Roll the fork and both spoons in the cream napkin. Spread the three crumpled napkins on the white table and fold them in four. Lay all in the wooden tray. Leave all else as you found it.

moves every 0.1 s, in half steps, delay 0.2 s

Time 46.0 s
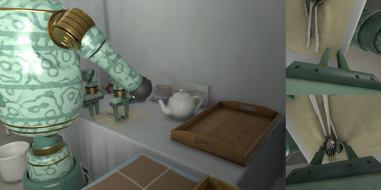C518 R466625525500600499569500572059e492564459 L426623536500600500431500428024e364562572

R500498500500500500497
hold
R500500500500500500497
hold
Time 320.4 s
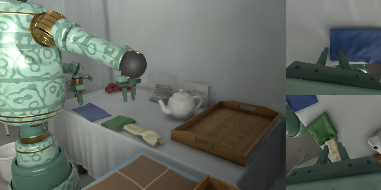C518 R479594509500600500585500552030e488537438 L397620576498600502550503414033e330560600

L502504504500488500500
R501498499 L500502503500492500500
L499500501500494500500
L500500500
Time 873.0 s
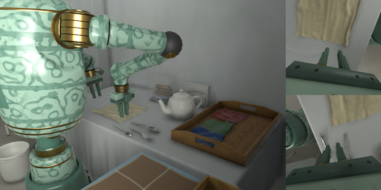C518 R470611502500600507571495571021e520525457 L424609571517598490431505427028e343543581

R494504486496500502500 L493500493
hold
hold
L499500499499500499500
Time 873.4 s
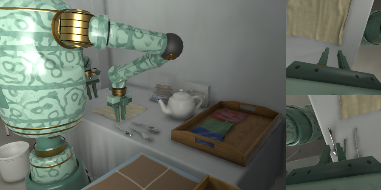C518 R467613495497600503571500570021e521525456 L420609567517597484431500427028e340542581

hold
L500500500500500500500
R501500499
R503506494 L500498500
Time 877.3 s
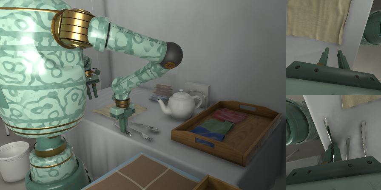C518 R471625491497600502571500570005e520533451 L420609567518597483431500428028e339542581

hold
R500490500
R500480500
R499472501
R500466503
R500470503
R499476504
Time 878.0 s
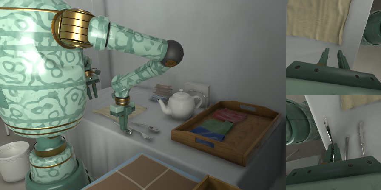C518 R470622491497600502571500570005e521530451 L420609567518597483431500428028e339542581

R496486513
R493496524
R488500541
R484500557501502499500
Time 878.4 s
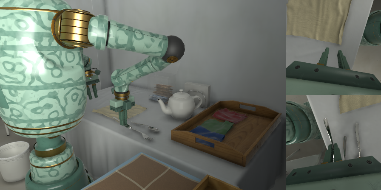C518 R470617493497600502571500570005e521527452 L420609567518597483431500428028e339542581

R480498570
R478498578501502501500
R475498590
R474498594501502501500
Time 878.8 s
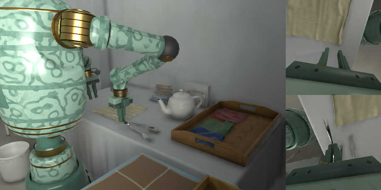C518 R467617504498600502572500570005e517528462 L420609567518597483431500428028e339542581

R471498597
R471498597503502500500
R472498593
R474498588504502501500
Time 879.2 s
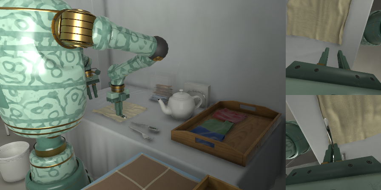C518 R462617524497600502573501569005e508529477 L420609567518597483431500428028e339542581

R478500578
R479498568
R483498553
R488500538
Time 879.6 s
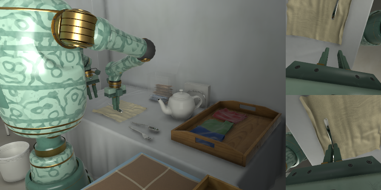C518 R456617543496600503573501568005e496532488 L420609567518597483431500428028e339542581

R491506524
R493512516
R495518509
R496520504
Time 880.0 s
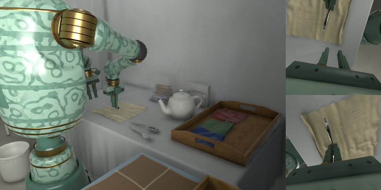C518 R453617552496600504573500568005e489534493 L420609567518597483431500428028e339542581

R499520501
R500516500
R500512500499500499500
R500512500
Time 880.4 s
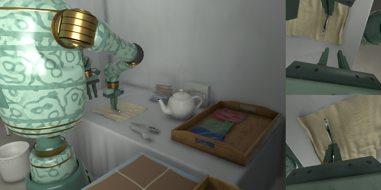C518 R453621553496600504573500568005e485537493 L420609567518597483431500428028e339542581

R500510500
R500506500
hold
R499500499499500499500
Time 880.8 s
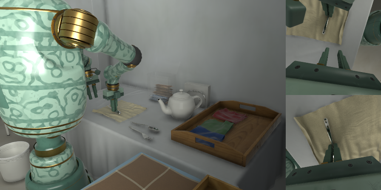C518 R453624554497600503573500568005e483538494 L420609567518597483431500428028e339542581

hold
hold
R501498499500500500510
R501498499500500500504
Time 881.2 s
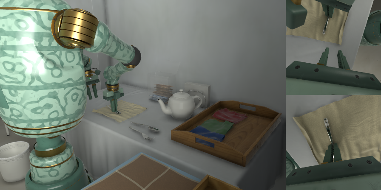C518 R453625554497600502573500568005e483539494 L420609567518597483431500428028e339542581

R500498500500500500496
hold
R500500500500500500504
hold
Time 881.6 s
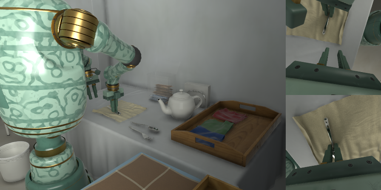C518 R453624553497600502573500568011e483539494 L420609567518597483431500428028e339542581

hold
hold
R499496499
R499490499
R501480499e513482501
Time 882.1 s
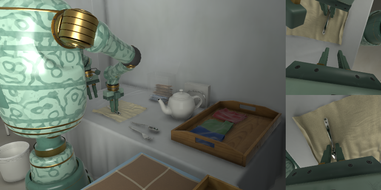C518 R453625554497600502573500568015e483539494 L420609567518597483431500428028e339542581

R503470497e518474501
R503464494500500500503
R501468496
R500474497
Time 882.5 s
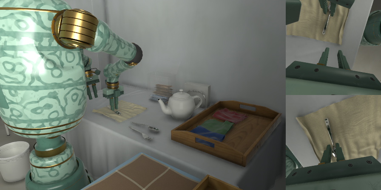C518 R453621553497600503573500568015e485535494 L420609567518597483431500428028e339542581

R500486497
hold
hold
hold
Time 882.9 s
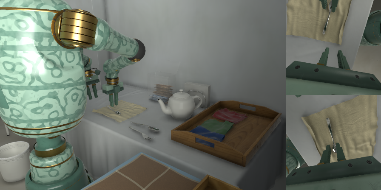C518 R453615553498600503573500568018e488532494 L420609567518597483431500428028e339542581

hold
R507498490
R515494476501500499503
R529490456501498499500
R540490438501496499500
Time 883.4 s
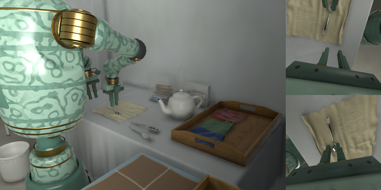C518 R454615551498600503573500568021e489532494 L420609567518597483431500428028e339542581

R549488425501494499500
R555488417503494497500
R559486412503494497500
R560488414501496499503
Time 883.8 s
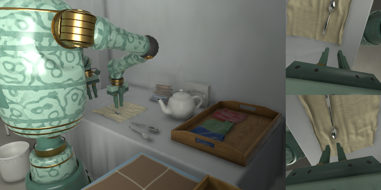C518 R463613538499600505571497570021e501529485 L420609567518597483431500428028e339542581

R560492419500496497500e555476428
R556496429
R554500435
R554504441500500500500
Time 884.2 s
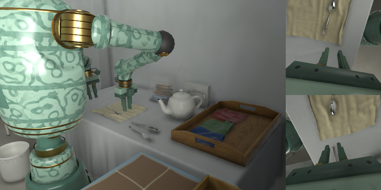C518 R475611520501600507569495572024e515524469 L420609567518597483431500428028e339542581

R554508444501500499500
R551510447
R548512449
R544512454500500497500
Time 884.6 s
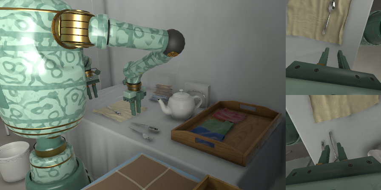C518 R487612508501600507569494572024e522522454 L420609567518597483431500428028e339542581

R533508465
R521506478
R510502490
R503500497
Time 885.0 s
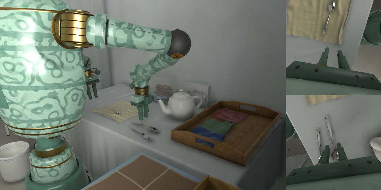C518 R495614499502600508569493572024e525522443 L420609567518597483431500428028e339542581

hold
hold
R497504500
R497508503499500501497
R496514504
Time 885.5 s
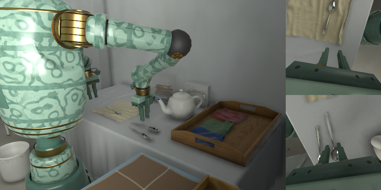C518 R496614499502600507569493572024e525522441 L420609567518597483431500428028e339542581

R494518506
R493522504497500500500
R494520503
R499520501
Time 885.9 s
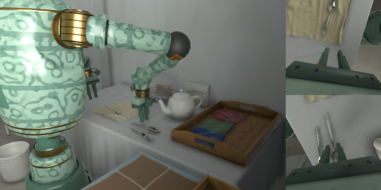C518 R495617500502600507569494572021e524524443 L420609567518597483431500428028e339542581

R500520500
R500516500
R499512499
hold
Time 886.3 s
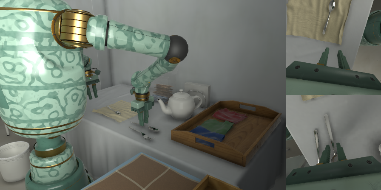C518 R494622500502600505569495572021e523527445 L420609567518597483431500428028e339542581

hold
hold
R500500500500500500497
hold
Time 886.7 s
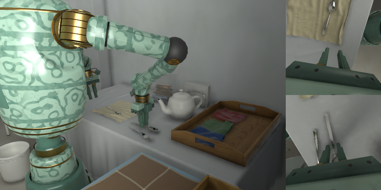C518 R494623500501600505569495572021e523528445 L420609567518597483431500428028e339542581

R500500500500500500497
hold
R499498499500500500497
hold
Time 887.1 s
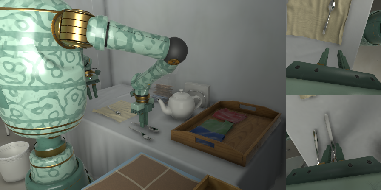C518 R494624500501600505569495572015e523528445 L420609567518597483431500428028e339542581

R500498500500500500497
hold
R500500500
hold
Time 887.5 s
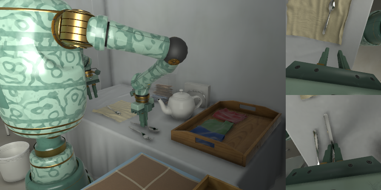C518 R494623500501600505569495572008e523528445 L420609567518597483431500428028e339542581

R499500499500500500497
hold
hold
hold
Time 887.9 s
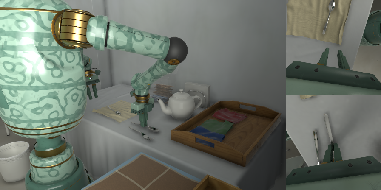C518 R494623500501600505569495572006e523528445 L420609567518597483431500428028e339542581

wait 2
R500492500
R500482500
R499472501
R496468502
R496470502
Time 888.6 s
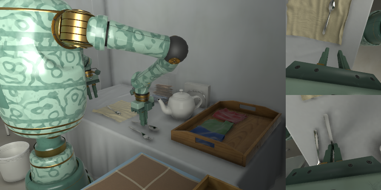C518 R494621500501600505569495572006e523527445 L420609567518597483431500428028e339542581

R496476504
R490486510
R483492517
R474496530
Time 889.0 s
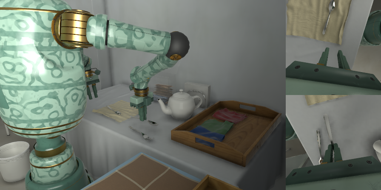C518 R493616501501600505569495572006e524524445 L420609567518597483431500428028e339542581

R466496542
R454496551e480502564
R448496558e475502570
R443496565503500500500e466508573
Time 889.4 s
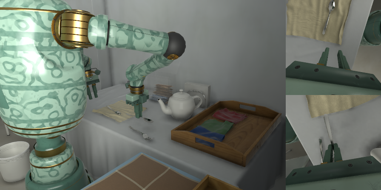C518 R487615508501600505569495572006e522525452 L420609567518597483431500428028e339542581

R441498571
R439496572
R437496572
R439498569
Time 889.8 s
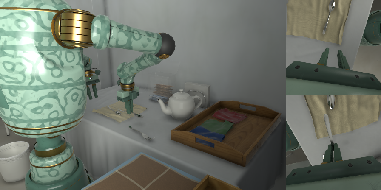C518 R475614523501600506569495572006e515526467 L420609567518597483431500428028e339542581

R442498566
R449498559
R454496553501500501500
R466496542
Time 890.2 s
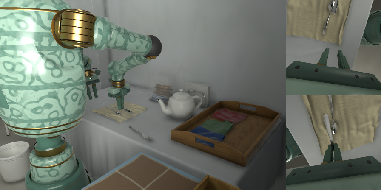C518 R463614538501600506569495572006e504528482 L420609567517597483431500428028e339542581

R472498532
R481504523
R485508519
R489514514
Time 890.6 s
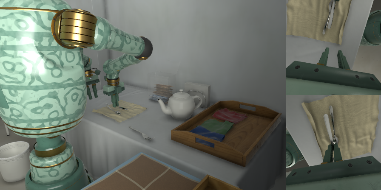C518 R456614546501600506569495572006e495530489 L420609567518597483431500428028e339542581

R490518510
R493516507499500499500
R496510504
R497506503
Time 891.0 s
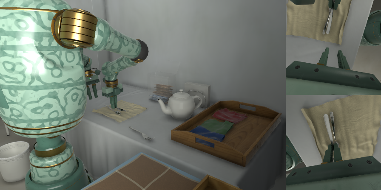C518 R453618549501600506569495572006e491533492 L420609567518597483431500428028e339542581

hold
hold
hold
R501500499
R501504499
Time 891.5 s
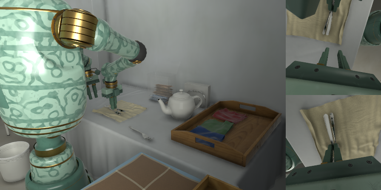C518 R453619550501600505569495572006e489534492 L420609567518597483431500428028e339542581

R499508499
R499510499
R500510500
R500510500
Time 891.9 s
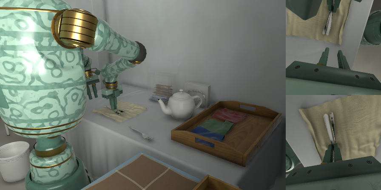C518 R453620550501600505569495572006e488535492 L420609567518597483431500428028e339542581

R499508499
R499506499
hold
hold
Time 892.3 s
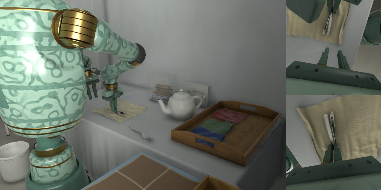C518 R453622550501600505569495572006e488536492 L420609567518597483431500428028e339542581

hold
hold
R501500499
hold
hold
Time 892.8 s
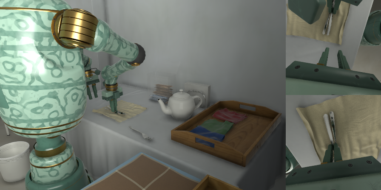C518 R453623550501600505569495572006e487537492 L420609567518597483431500428028e339542581

R499500499
hold
R500500500500500500503
R500500500
R500500500500500500504
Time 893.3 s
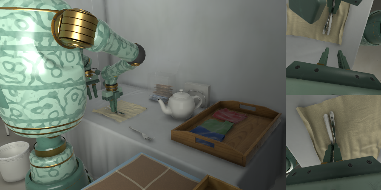C518 R453623549501600506569495572006e487537492 L420609567518597483431500428028e339542581

hold
R499500499500500500503
hold
hold
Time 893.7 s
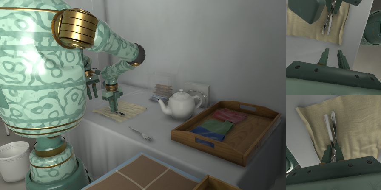C518 R453623550501600505569495572013e487537492 L420609567518597483431500428028e339542581

hold
R501498499
R501490499
R501482499
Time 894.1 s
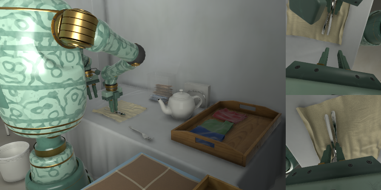C518 R453623549501600505569495572016e487537492 L420609567518597483431500428028e339542581

R501472499
R501464499500500500503
R503466500e511472505
R500476500
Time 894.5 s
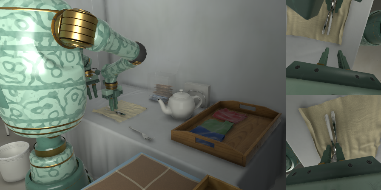C518 R453619549501600506569495572016e489534492 L420609567518597483431500428028e339542581

R499486499
hold
hold
hold
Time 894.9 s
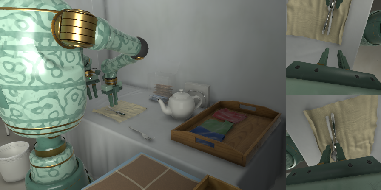C518 R453614549501600506569495572019e491530493 L420609567518597483431500428028e339542581

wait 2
R504498490
R512496476500502500500
R522494457500504500500
R530492440499504501500
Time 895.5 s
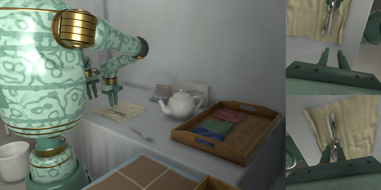C518 R454614548501600505569495572019e492530492 L420609567518597483431500428028e339542581

R539490424499506504500
R545490416499506504503
R548492410497506503500
R547492407496508502500
